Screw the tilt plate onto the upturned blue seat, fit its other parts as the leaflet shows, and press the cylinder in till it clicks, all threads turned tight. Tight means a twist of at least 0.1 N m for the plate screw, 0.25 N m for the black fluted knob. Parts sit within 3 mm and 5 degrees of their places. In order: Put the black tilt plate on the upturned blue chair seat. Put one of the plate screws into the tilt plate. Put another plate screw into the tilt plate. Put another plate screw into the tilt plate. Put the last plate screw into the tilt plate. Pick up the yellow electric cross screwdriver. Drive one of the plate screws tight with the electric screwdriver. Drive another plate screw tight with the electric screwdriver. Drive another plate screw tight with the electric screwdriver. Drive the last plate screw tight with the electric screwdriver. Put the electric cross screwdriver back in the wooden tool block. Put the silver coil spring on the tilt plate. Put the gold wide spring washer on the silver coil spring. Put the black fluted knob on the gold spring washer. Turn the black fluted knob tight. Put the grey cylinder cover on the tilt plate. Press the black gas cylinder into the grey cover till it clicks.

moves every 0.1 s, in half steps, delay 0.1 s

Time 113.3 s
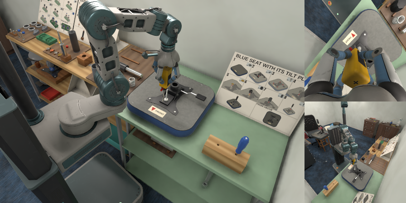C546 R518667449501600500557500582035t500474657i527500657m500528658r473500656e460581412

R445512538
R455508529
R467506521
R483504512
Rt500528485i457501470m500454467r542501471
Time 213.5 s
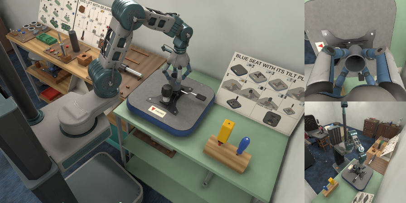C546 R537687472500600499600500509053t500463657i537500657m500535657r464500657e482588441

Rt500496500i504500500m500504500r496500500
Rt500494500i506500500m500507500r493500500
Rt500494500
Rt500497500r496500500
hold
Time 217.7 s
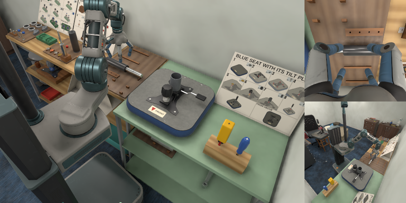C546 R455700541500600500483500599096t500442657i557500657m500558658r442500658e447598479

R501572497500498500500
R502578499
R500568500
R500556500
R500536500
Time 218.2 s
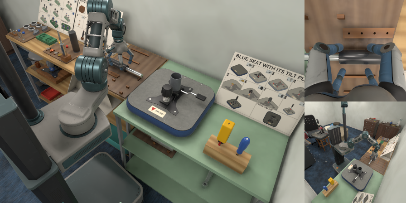C546 R455715541500600499482501598096t500442657i557500657m500558658r442500658e448605486

R500516500
hold
hold
Rt500505500i495500500m500495500r505500500
hold
Rt500505500i495500500m500495500r505500500
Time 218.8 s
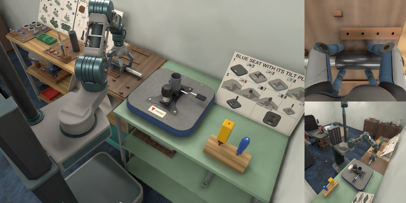C546 R455721541500600500482500598095t500443657i557500657m500557658r443500658e448608488

Rt500505500i495500500m500495500r505500500
Rt500505500i495500500m500495500r505500500
Rt500505500i495500500m500495500r505500500
Rt500505500i495500500m500495500r505500500
Rt500505500i495500500m500495500r505500500
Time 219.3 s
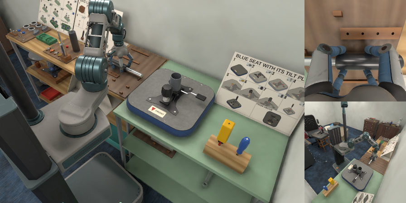C546 R455721541500600500482500598078t500452657i549500657m500549658r451500658e448608488

Rt500500501i495500500m500495500r505500500
Rt500499500i495500500m500499500r505500500
Rt500506499i492500499m500491498r509500498
Rt500520494i473500492m500472491r527500491
Rt500531488i457500481m500456480r543500480
Rt500532487i453500477m500453477r546500477
Rm500454477
Ri455500477
hold
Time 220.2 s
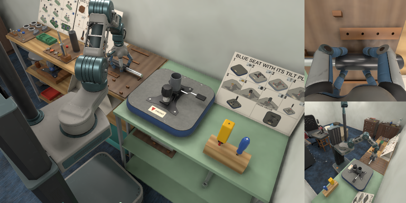C546 R455721541500600500482500598067t500457656i543500657m500543657r457500657e448608487

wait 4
R500496500
hold
hold
R502472499
R502446499
R505422496504502501500
R513408488509506503500
R531410471519512507500
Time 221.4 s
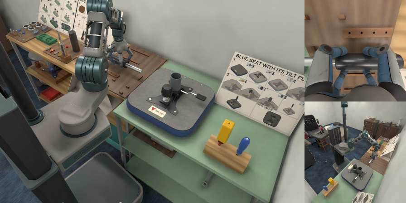C546 R456710540499600502483498599067t500457656i543500657m500543657r457500657e448603483

R546420458526516511500
R554430451531520513500
R554432451531520513500
R553434450531518511500
R555434449531518511500e515468403
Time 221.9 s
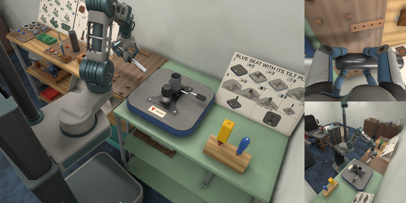C546 R466693531493597525498475597067t500457656i543500657m500543657r457500657e456587459

R557436448530518514500e512476406
R555436449530518514500
R555438449531520511500
R557438448531520511500
R555440449531518511500
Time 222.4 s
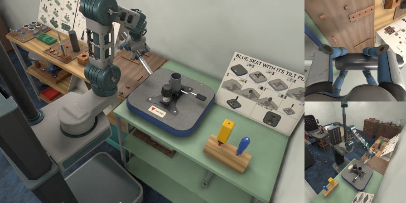C546 R482675518491583555520448583067t500457656i543500657m500543657r457500657e458581434

R557442448531518511500
R557442448531518513500
R557442448531518513500
R557444448531518511500
R557444448531518511500
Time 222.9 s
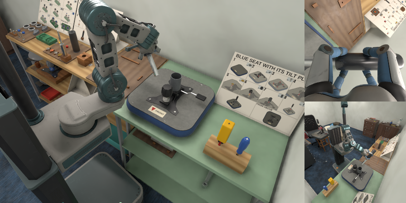C546 R497660505495563577539430560067t500457656i543500657m500543657r457500657e460580417

R555444449531518511500
R557446448531518513500
R557448448531518513500
R559450448531518511500e545500456
R559450448531518511500e548502451
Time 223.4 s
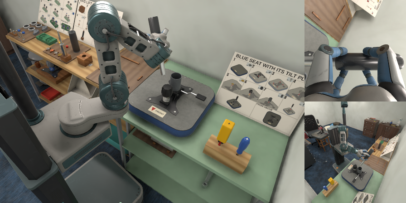C546 R511648493503542591553423534067t500457656i543500657m500543657r457500657e466580408

R558452446533518511500e551504450
R560456445533520511500e556506446
R560462445531518511500i455499477r545499478e560508443
R558474446528518510500i455499477r545499478e563514448
R552488452526516509500i455499477r545499478e570520457
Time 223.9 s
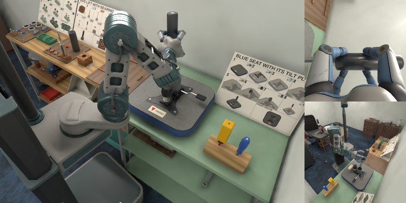C546 R528636479516516597564424502067t500457656i543500657m500543657r457500657e480581394

R536508468521512508500i455499477r545499478e574528470
R521524481517510507500i455499477r545499478e572534483
R508520491509506503500i455499477r545499478
Ri455499477r545499478
Ri455499477r545499478
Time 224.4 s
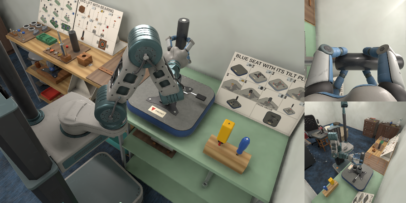C546 R538638471526500596568429481067t500457656i543500657m500543657r457500657e498588387

Ri455499477r545499478
Rt500530489i455499477r545499478
Ri455499477r545499478
Ri455498477r545498478
R497498499i455498477r545498478
Ri455498477r545498478
Ri455498477r545498478
Ri455498477r545498478
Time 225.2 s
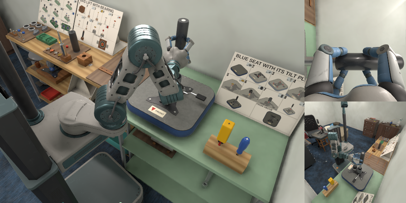C546 R537638471526500597568429482067t500457656i543500657m500543657r457500657e498588387

Ri455498477r545498478
Ri455498477r545498478
R497510499i455498477r545498478
R498534501i455498477r545498478e533530492
R500554500i455498476r545498477e544548488
R497558499i455498476r545498478e537554490
R496552499i455498476r545498478e525550494
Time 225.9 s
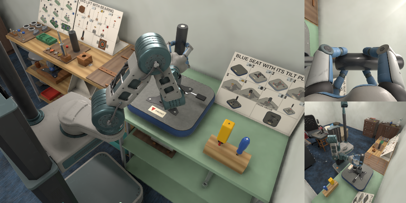C546 R537647471526500596568429481067t500457656i543500657m500543657r457500657e504593386

R496542499i455498477r545498478e515542495
R499528498i455498477r545498478e507528496
Ri455498477r545498478e501512497
Ri455498477r545498478
R498496501i455498477r545498478
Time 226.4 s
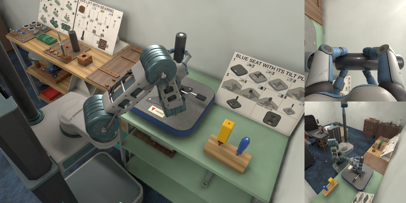C546 R537655471526500597568429481067t500457656i543500657m500543657r457500657e508603385

Ri455498477r545498478
Ri455498477r545498478
R499502498i455498477r545498478
R499506498i455498476r545498478
R500508500i455498476r545498478e499512498
R498506501i455498476r545498478e499514498
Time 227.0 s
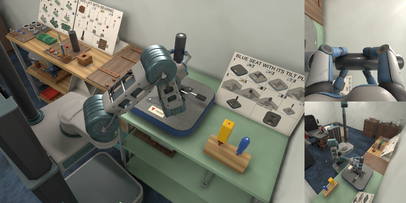C546 R537656471526500597568429482067t500457656i543500657m500543657r457500657e508603385

R497508499i455498477r545498478e499510498
R499508498i455498476r545498478e504512499
R500508500i455498476r545498478e502512499
R498508501i455498476r545498478e502514499
R497508499i455498476r545498478e499510498
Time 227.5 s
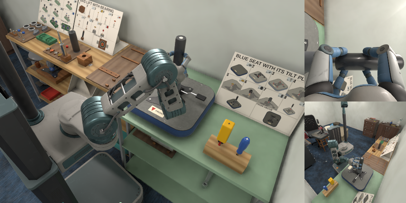C546 R537659471526500596568429482067t500457656i543500657m500543657r457500657e509606385

R499508498i455498476r545498478e499510498
R500508500i455498476r545498478e502514499
R498508501i455498476r545498478e500510500
R497508499i455498476r545498478e502512499
R497510499i455498476r545498478e502512499
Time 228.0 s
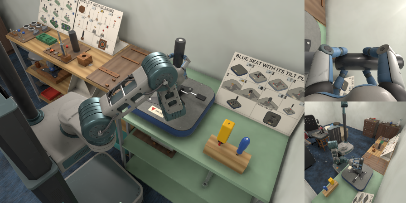C546 R537662471526500597568429482067t500457656i543500657m500543657r457500657e509609385

R498514501t500529489i455498476r545498478e502516499
R501518502i455498476r545497478e500514500
R501524502i455498476r545497478e505516503
R499526503i455498476r544497478e505516503
Rt500530488i455500477r545500477e504516501
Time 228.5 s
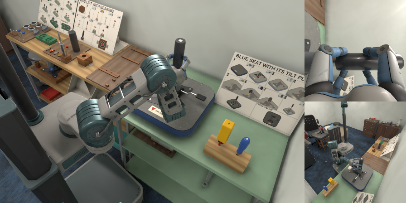C546 R537662471526499596568429481067t500457656i543500657m500543657r458500657e509611385

hold
hold
R501500502500500500500
R501500502498500501500
R501500502
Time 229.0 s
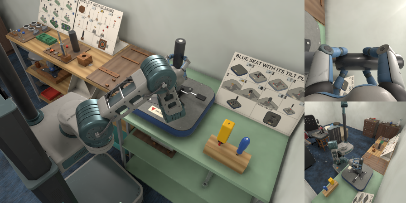C546 R537662471526499596568429480067t500457656i542500657m500543657r458500657e509611384

hold
hold
hold
R499498503498500501500
R499494503
R499492503e488496495
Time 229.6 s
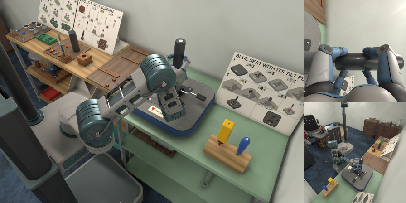C546 R537662471526500596568429481067t500457656i542500657m500543657r457500657e508610384

R499490503e486498494
hold
hold
hold
R499494503
R499502503t500523492i465500486m500464485r536500485
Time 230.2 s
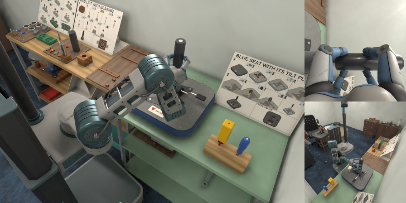C546 R537662471526500596568429481067t500457656i542500657m500543657r457500657e506610383

R499504503t500508498i488500497m500487497r513500497
Rt500499500i501500500m500501500r499500500
Rt500497500i503500500m500503500r497500500
Rt500495500i504500500m500505500r495500500
Rt500486501i515500500m500514500r485500500
Rt500484501i516500500m500516500r484500500
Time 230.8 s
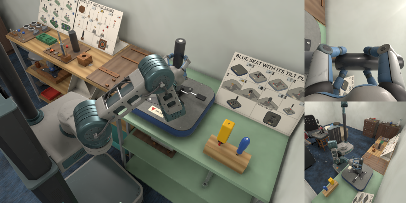C546 R537662471527500596568429481074t500453656i546500657m500547657r454500657e507610384

Rt500491501i511500500m500511500r488500500
Rt500498500i504500500m500503500r497500500
Rt500502500i499500500
R498500494m500498500r502500500e491500492
R493498473e478500471
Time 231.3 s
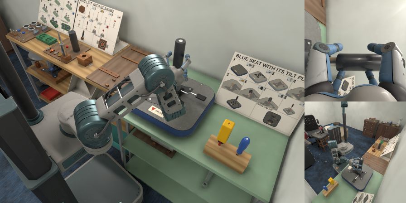C546 R537663471526500596568429481099t500441657i559500657m500559658r441500657e507610384

R486492448e463496449
R481480426e451490432
R479472421e438486425
R479462427e435478433
R481456435e445470444
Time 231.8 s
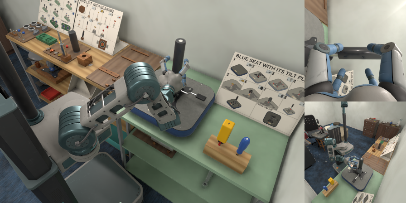C546 R533658455527500596568429481098t500442657i558500657m500558657r441500657e496608371

R486460448e457474457
R491466459
R495480477
R499492492
hold
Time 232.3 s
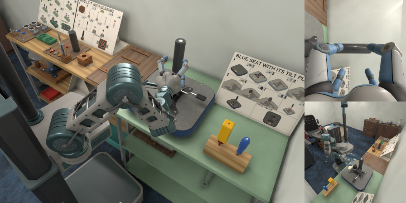C546 R529650445527500596568429481098t500442657i558500657m500558657r441500657e485602360

hold
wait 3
R503500501
hold
hold
hold
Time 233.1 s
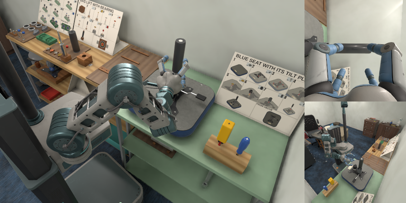C546 R530650445526500596568429481098t500442657i558500657m500558657r441500657e486602360

hold
hold
hold
hold
hold
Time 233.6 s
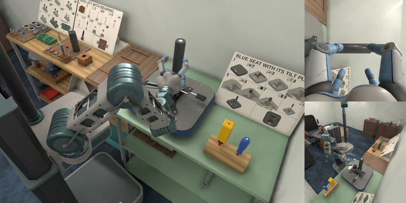C546 R530650445526500596568429481098t500442657i558500657m500558657r441500657e486602360

hold
hold
hold
hold
hold
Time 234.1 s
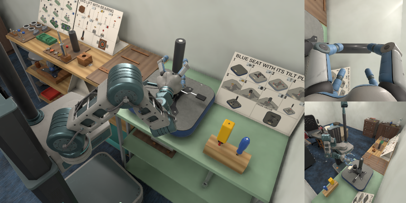C546 R530650445526500596568429481098t500442657i558500657m500558657r441500657e486602360

done
